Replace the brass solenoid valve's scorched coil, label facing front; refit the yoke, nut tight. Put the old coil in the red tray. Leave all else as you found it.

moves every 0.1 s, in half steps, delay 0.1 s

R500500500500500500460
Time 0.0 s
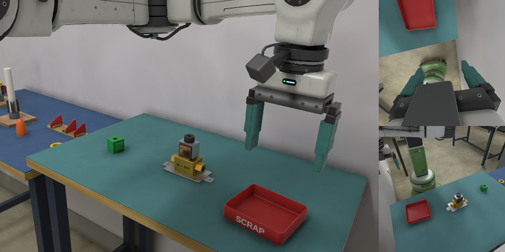C521 R536554363500600500580500440094e482506424

R496502512500502500460
R489504530500506500460
R481508555500526500500
R475514575500554500460
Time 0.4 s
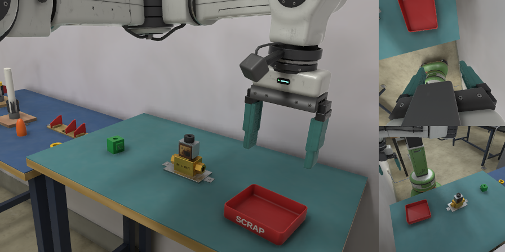C521 R535555367500600500578500437081e479507425

R473516583500576500500e425506531
R474514581500586500500e427500528
R474512577500588500500e429498524
R475512575502590501500e436502519
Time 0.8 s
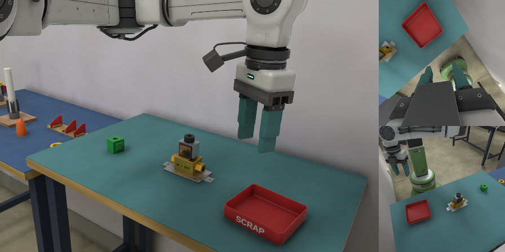C521 R529558384500600500534499406046e464508431

R476512573502590501500e437498517
R476514573500592500500
R475512575500592500500
R474512577500592500500
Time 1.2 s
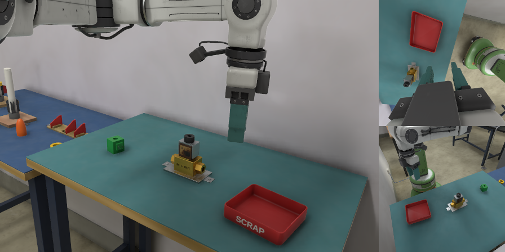C521 R524561399500600499470499405046e451508434

R474512577501592498500e445494506
R475512575501592498500
R476512573502592501500
R476514573502590501500
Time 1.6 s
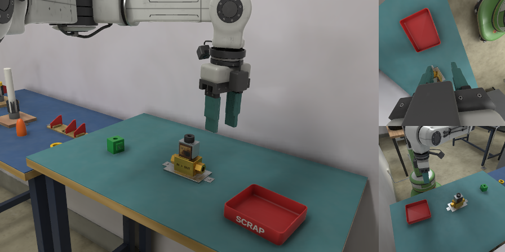C521 R518564415500600500417500444046e439508436

R475512575500590500500e462496500
R475512575500592500500e464496500
R477512576500592500500e469492500
R475514575501592498500
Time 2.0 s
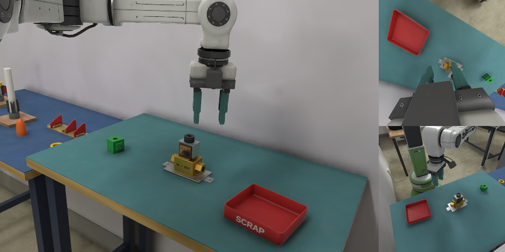C521 R513567431500600500400500506046e431508436

R474516581501588498500
R470522588500580500500
R472532585502556501500
R475538570502528501500e492512498
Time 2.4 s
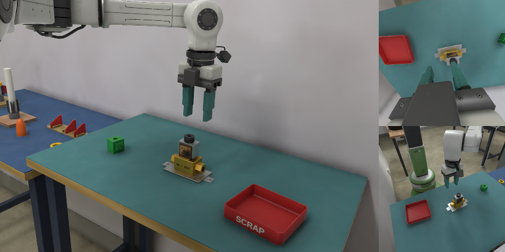C521 R507571448500600499420500561046e426509435

R484540548e496514498
R491540527e501518498
R497530510e499518497
R501512503501500498500e498504499
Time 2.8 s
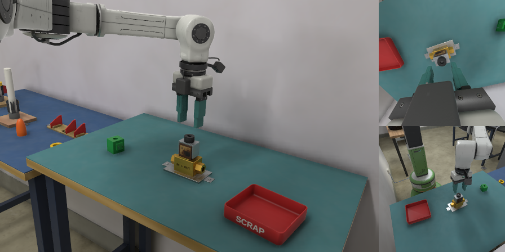C521 R504579457500600500425500566046e425513435

hold
hold
hold
hold
R499516497500504500500
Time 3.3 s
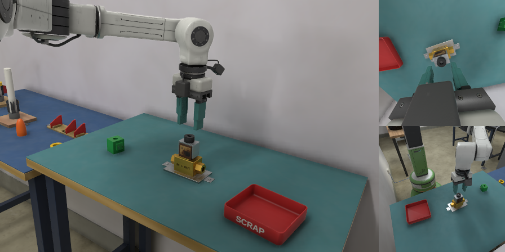C521 R504580458500600500425500566046e425513435

R499532497500508500500
R499538497500508500500
R501532498
R501528498
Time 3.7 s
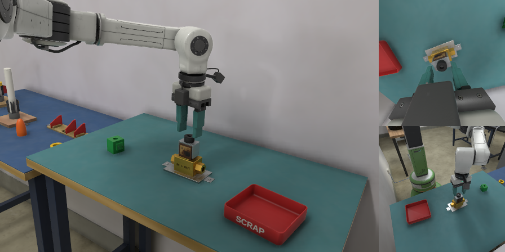C521 R504586457500600500428500569046e425516434

R500524500
R500514500
hold
hold
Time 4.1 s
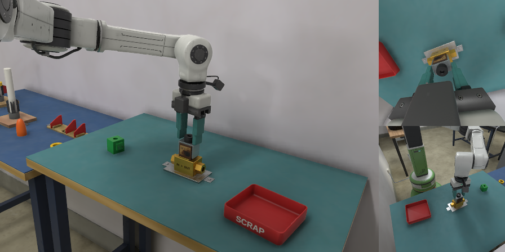C521 R504591457500600500428500569046e425519434

R498498499500500500460
R498500499500500500460
R500500500500500500460
hold
R500498500500500500461
hold
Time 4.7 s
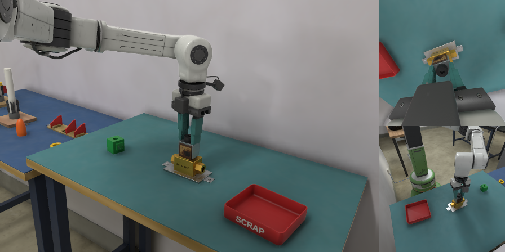C521 R504591457500600500428500569030e425519434

hold
hold
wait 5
R500498500500490500500
R500498500500480500500
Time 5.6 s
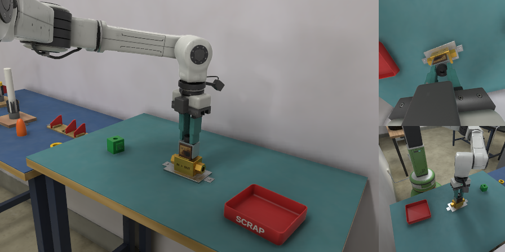C521 R504591457500600500428500569026e425519434

R500498500500468500500
R500498500500460500500
R500498500500450500500e500500500
R500498500500440500500
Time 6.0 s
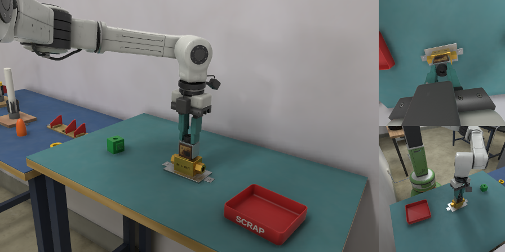C521 R504591457500600500415500553026e425520433

R500498500500420500500
R500498500500400500500e501508498
R500498500500392500500
R500498500500390500500
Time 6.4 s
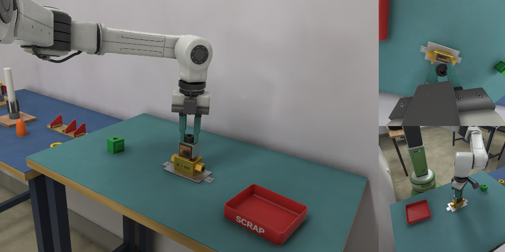C521 R504591457500600500400500500026e425521433

R500498500500388500500e499510497
R500498500500388500500
R500498500500390500500
R498498499500390500500e497512496
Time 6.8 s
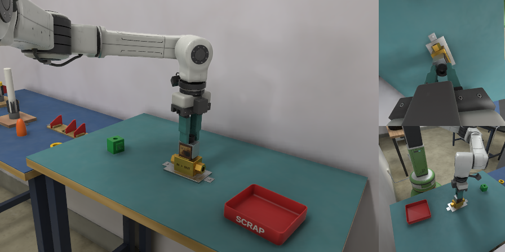C521 R504591457500600500431500428026e425524432

R498498499500388500500
R498498499500388500500
R500498500500390500500e500514496
R501498498500390500500
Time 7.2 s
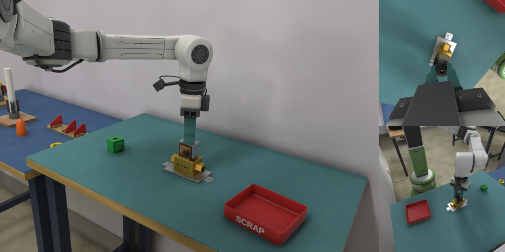C521 R504590457500600500504500400026e425527432

R500498500500388500500
R498498499500388500500e498516495
R498498499500390500500
R498498499500390500500
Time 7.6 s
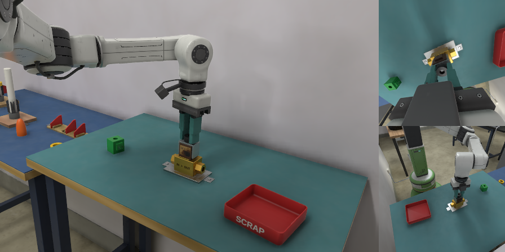C521 R504590457500600500574500433026e426531430

R501498498500390500500e501518494
R501498498500388500500
R501498498500388500500
R498498499500390500500e502520492
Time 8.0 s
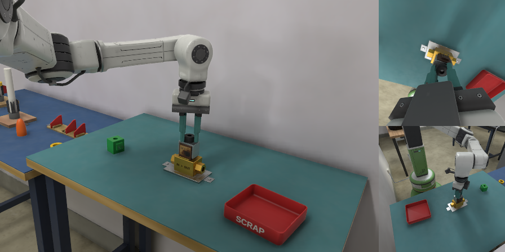C521 R504590457500600500600500507026e426535429

R498498499500390500500
R498498499500390500500
R501498498500388500500e507522490
R501498498500392500500
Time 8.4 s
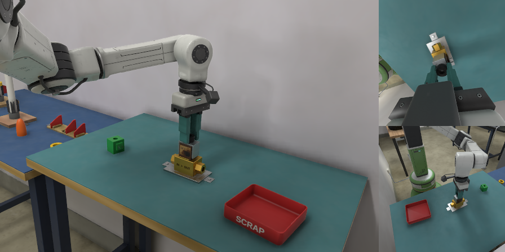C521 R504590457500600500565500576026e427540427

R501498498500410500500
R500498500500432500500
R500498500500462500500e503504499
R500498500500486500500
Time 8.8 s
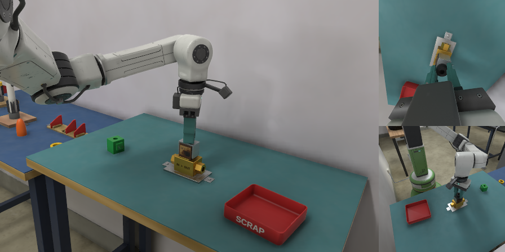C521 R504590457500600500505500600026e428544425

hold
hold
R500498500500500500510
hold
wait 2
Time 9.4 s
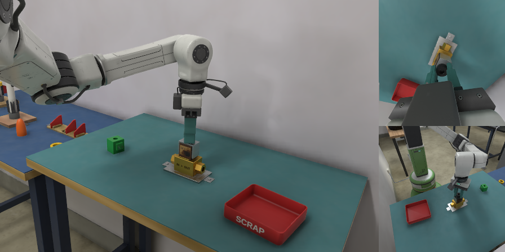C521 R504590457500600500498500600026e428544425

hold
hold
R499500497500504500500
R499500497500524500500
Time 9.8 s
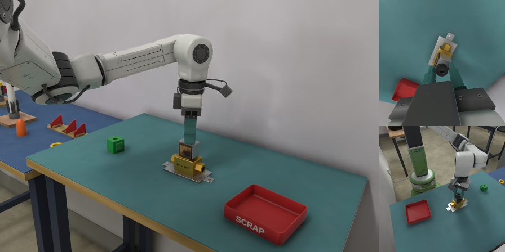C521 R504590457500600500499500600036e428544425

R500500500500548500500
R499498502500576500500
R500498500500596500500e494474512
R500498500500606500500
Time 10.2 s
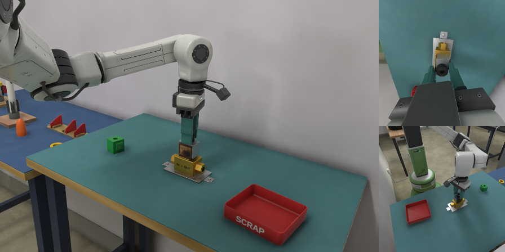C521 R504590457500600500539500592036e428542426

R500500500500608500500
R501500498500608500500e495476509
R499500497500606500500
R500498500500606500500
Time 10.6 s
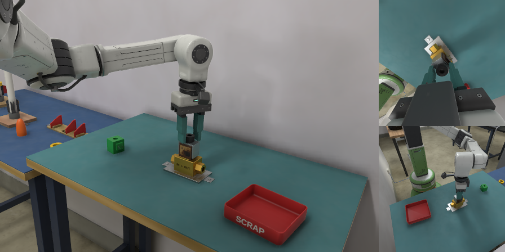C521 R504590457500600500593500538036e426537428

R500500500500608500500e497476510
R500498500500608500500
R500498500500608500500
R500500500500608500500
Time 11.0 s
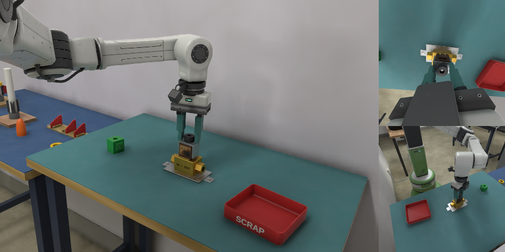C521 R504590457500600500593500462036e426532430

R500500500500608500500e501480507
R500498500500608500500
R498498499500608500500
R501500498500608500500e497480505
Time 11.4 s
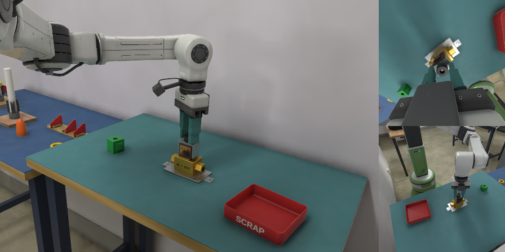C521 R504590457500600500539500408036e425529431

R500500500500606500500
R500498500500606500500
R500500500500608500500e498484504
R500498500500608500500
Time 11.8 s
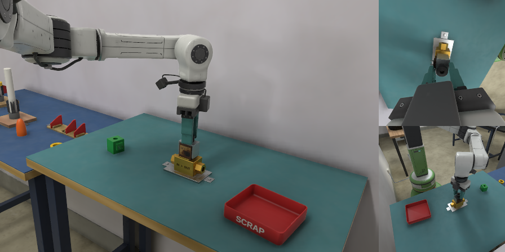C521 R504590457500600500464500407036e425526432

R500498500500608500500
R501500498500608500500e496486503
R500498500500608500500
R500498500500608500500
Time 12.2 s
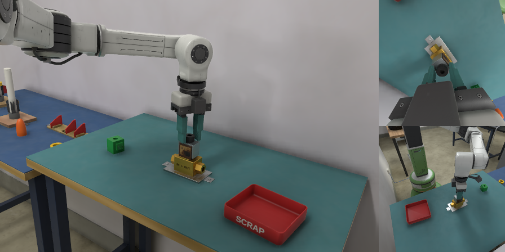C521 R504590457500600500408500460036e425522433

R501500498500608500500e499488502
R498500499500608500500
R498498499500604500500
R500500500500588500500
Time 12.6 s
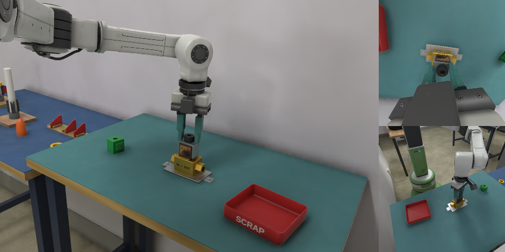C521 R504590457500600500407500536036e426520433

R500500500500566500500e499490502
R500500500500536500500
R500498500
R500498500500502500500
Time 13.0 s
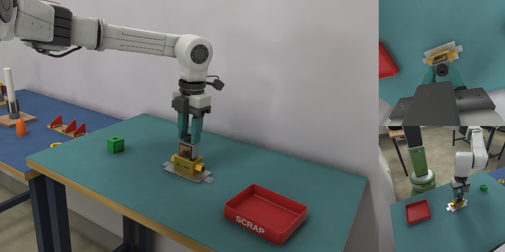C521 R504590457500600500428500569036e426518434

R500498500500500500482
hold
hold
hold
hold
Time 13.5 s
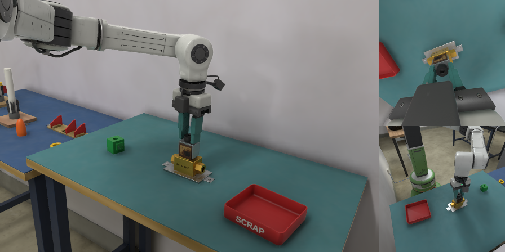C521 R504590457500600500428500570028e426518434

hold
R500500500500496500500
R500500500500476500500
R500500500500452500500
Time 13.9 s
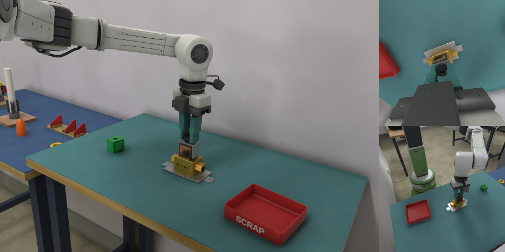C521 R504590457500600500427500569026e426518434

R500500500500424500500
R500498500500404500500e496506498
R500498500500394500500
R500498500501392498500
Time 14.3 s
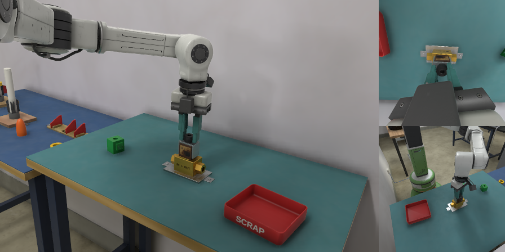C521 R504590457500600500403500525026e426520433

R500498500501392498500e496508498
R500498500500392500500
R500498500500392500500
R500498500501392498500e497512496
